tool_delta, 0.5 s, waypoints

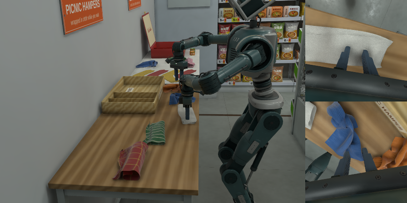R 146 575 2020, 0 100 -1, -71 1 70, 30. L 164 689 1663, 0 100 0, -11 0 -99, 30. Base. Camera 706, -1 34 94, 100 4 0

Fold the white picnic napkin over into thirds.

R494503498500500496499 L500500502 B500500500
